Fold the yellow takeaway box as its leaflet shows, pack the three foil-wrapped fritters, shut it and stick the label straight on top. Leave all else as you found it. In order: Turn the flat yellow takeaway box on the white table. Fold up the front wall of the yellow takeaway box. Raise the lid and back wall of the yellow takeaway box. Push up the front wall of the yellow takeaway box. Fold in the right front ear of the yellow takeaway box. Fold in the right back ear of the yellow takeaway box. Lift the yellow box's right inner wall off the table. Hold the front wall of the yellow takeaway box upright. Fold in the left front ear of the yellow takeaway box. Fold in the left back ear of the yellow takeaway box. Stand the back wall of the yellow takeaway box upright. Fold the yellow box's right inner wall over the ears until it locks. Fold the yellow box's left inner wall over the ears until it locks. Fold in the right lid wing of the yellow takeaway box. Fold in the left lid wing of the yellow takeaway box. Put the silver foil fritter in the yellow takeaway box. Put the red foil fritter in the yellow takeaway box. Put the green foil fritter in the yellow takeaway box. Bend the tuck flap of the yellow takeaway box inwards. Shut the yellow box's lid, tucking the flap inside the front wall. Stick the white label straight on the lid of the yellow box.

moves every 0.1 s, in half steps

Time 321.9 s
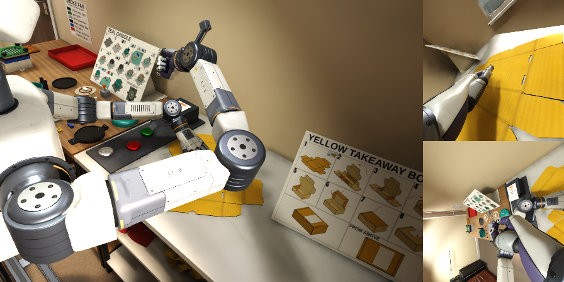C536 R460583484410486541518574565000t533578595i528606624m505540564r490538559l478537555e519596371 L494690477516597482437524574028t556396574i527359601m505346602r482355597l460377585e395643490

R536414503504522617500e504570480
R553428501501522615500e502564482
R566446499499522614500e500560482
R576468499495524611500e495560487
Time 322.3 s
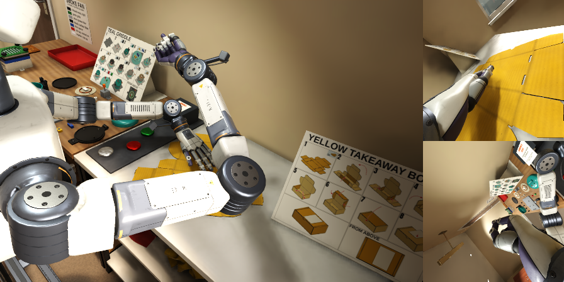C536 R471565485455427552469567567000t533578595i528606624m505540564r490538559l478537555e520608367 L494690477516597482437524574028t556396574i527359601m505346602r482355597l460377585e395643490

R580494500490522608500
R582516497488522606500
R585542495484522605500e490552488
R588570490478524604500e489554485
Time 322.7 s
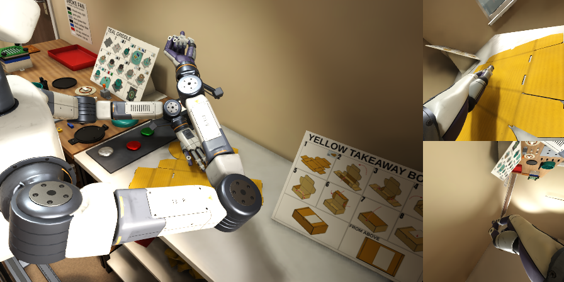C536 R491567484523424561440537570000t533578595i528606624m505540564r490538559l478538555e518619364 L494689477516597482437524574028t556396574i527359601m505346602r482355597l460377585e395643490

R589600486474524605500e488556481
R593632474470526612500e485560474
R598668461468528622500e481570463
R601698446467532630500e478578450
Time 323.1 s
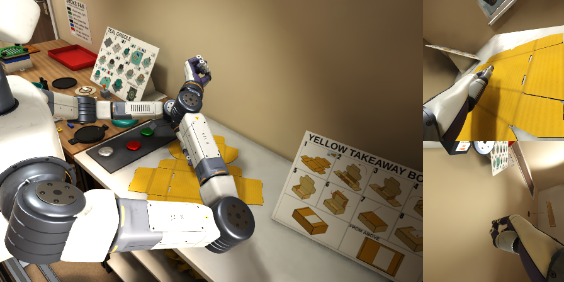C536 R512595480576478562437501578000t533578595i528606624m505540564r490538559l478538555e515631358 L494689477516597482438524574028t556396574i527359601m505346602r482355597l460377585e395643490

R596710430469532628500
R582704419477532622500
R569684412483532611500
R553662413490532598500
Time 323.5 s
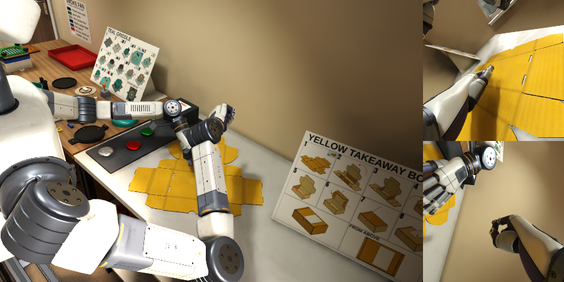C536 R529639463571556542469473591000t533578595i528606624m505540564r490538559l478538555e510646345 L494689477516597482437524574028t556396574i527359601m505346602r482355597l460377585e395643490

R542640415492532586500
R533624419494532576500
R524602423496530567500e470536447
R516586432498526557500
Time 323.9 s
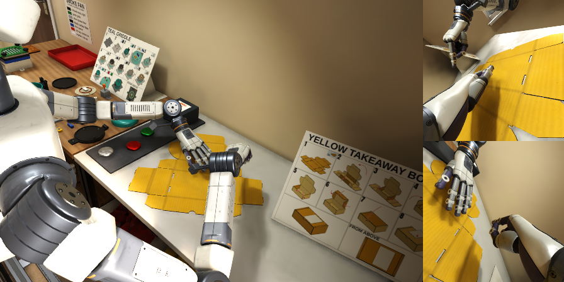C536 R535666446537589527507468595000t533578595i528606624m505540564r490538559l478538555e505654332 L494689477516597482437524574028t556396574i527359601m505346602r482355597l460377585e395643490

R511570439498524549500
R508556451498520538500
R506544460500516531500
R504528472500512520500
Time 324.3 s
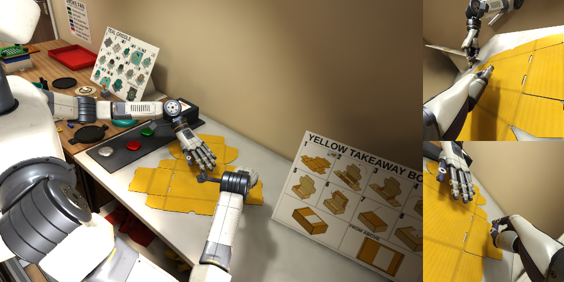C536 R535679435513596523529474592000t533578595i528606624m505540564r490538559l478538555e501658324 L494689477516597482437524574028t556396574i527359601m505346602r482355597l460377585e395643490

R501514484500506512500
R499506494
hold
hold
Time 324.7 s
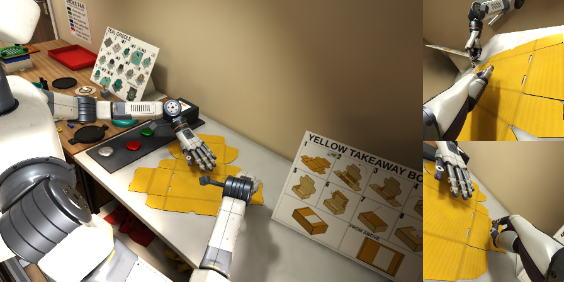C536 R535681432508597523533476591000t533578595i528606624m505540564r490538559l478538555e500658323 L494689477516597482437524574028t556396574i527359601m505346602r482355597l460377585e395643490

R500532498 L500532498
R498562498 L500562498
R498568498 L498568498
R500546500 L500546500
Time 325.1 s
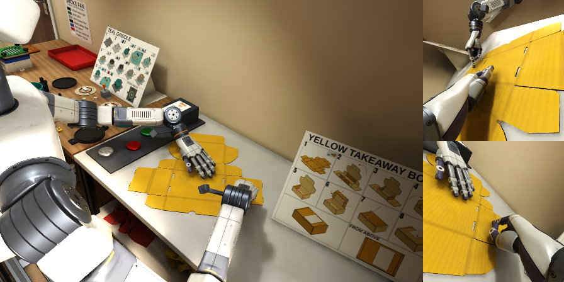C536 R535690432508597523532476592000t533578595i528606624m505540564r490538559l478538555e497660322 L494699477516597481438524574029t556396574i527359600m505346602r482355597l460377585e396646488

R500520500 L500522500m500503503
R500518498i501503498 Li500499498m499503503
R502516490i501503498 L503514496m499503503
R502514480i501502497 L506512493m500502502
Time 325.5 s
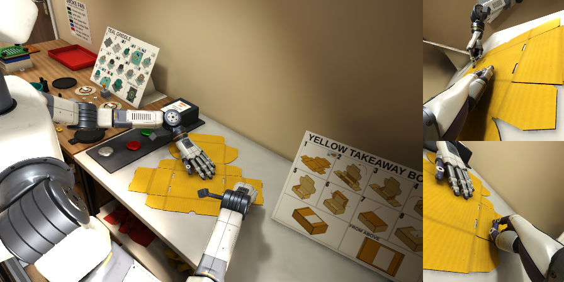C536 R535691431509596525532474591000t533578595i528610622m505540564r490538559l478538554e496660321 L494700477518596480438527574031t556396574i527356597m505345600r482355597l460377585e396647487

R501512467i501502497 L509512488i500500498r500501501
R500508459i500496499 L512510482i500500498m499503503
R499506455i500496499 L512510482i500500498m499504504
R497504454 L512508482i500501498r500501502
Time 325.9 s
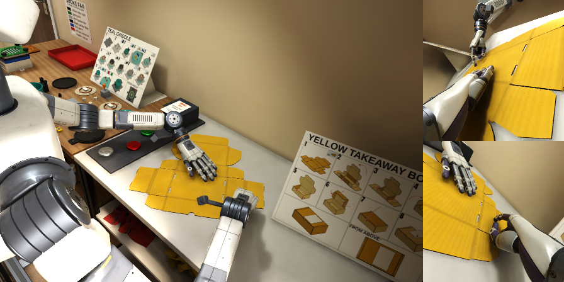C536 R535692424509597524532475591000t533578595i529615618m505540564r490538559l478538554e496660314 L496700474518596480438527574031t556396574i527356596m505345599r483354596l460377585e397648486

R495504456i500495501 L512510484
R493502456i500494502 L512508482i500501499m498504504r500502502
R491504457 L510508482i500500499r499501501
R489504457i500494503 L510508482m498504505
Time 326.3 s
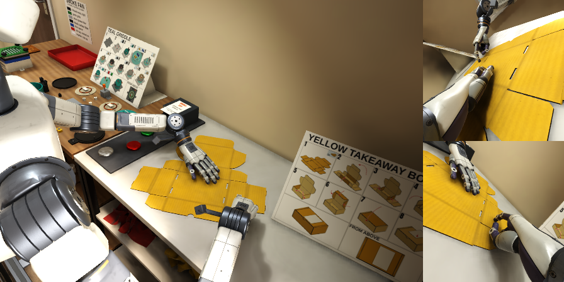C536 R533693416509597523532475591000t533578595i529614617m505540564r490538559l478538554e494658305 L498700471518596480438527574031t556396574i527356594m505345599r482354596l460377585e399649485

R488504459i500494503 L508508481i500500501m498504505r500502503
R486504458i500493504 L508508481i500501503m498505506
R484504460 L508508483r501504504
R483504462498500502500i499492504 L508508483m499505507r501505505
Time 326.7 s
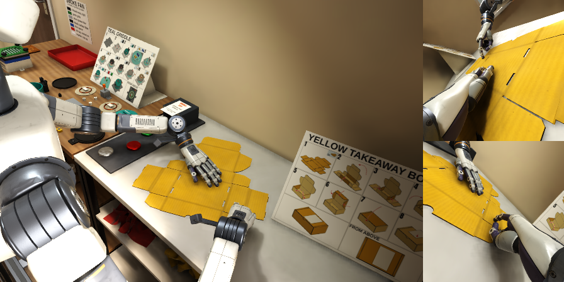C536 R530692408509597524532475591000t533578595i530614619m505540564r490538559l478538554e492656297 L500700468518596480438527574031t556396574i527356595m504345599r482354597l460377585e400649484

R483506464 L508508481
R481506463 L508510479i500502502m499506508r501503502
R479506463i500492504 L506510481i500502503
R479506465i500491504 L506510481m499507508r500502502
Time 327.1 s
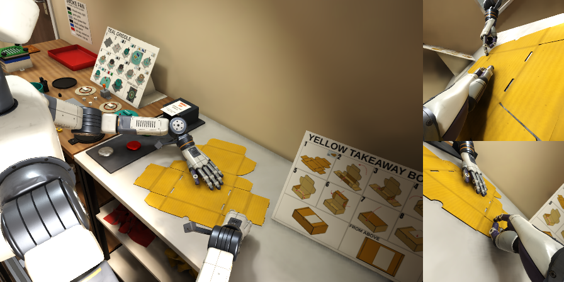C536 R527692401509597524533475591000t533578595i529614619m505540564r490538559l478538554e490653289 L501700464518596480438527574030t556396574i527357596m504345601r483356597l460377585e401650483

R481506474 L503512484m499510510r500501501e508494502
R487508483i500488505 L502512488r500500501
R494508491i500487505 Lm499508508r500501502
R497508495 Li500501501m499506505
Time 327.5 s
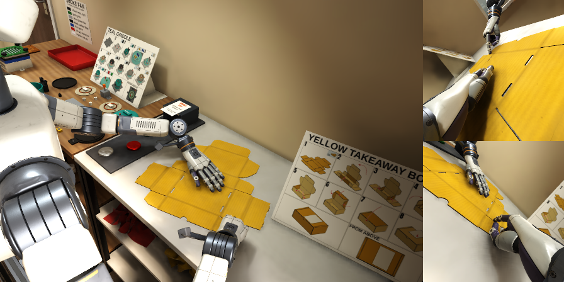C536 R524692397509597524533474591000t533578595i528613621m505540564r490538559l478538554e488651285 L502700462519596480438528574029t556396574i527357597m504346602r482356598l460377585e401649483

Ri500486504 Lm499506506
hold
R498506498 L500510500i500501501m498507508
R495490497496500501500i500487504 L497498504
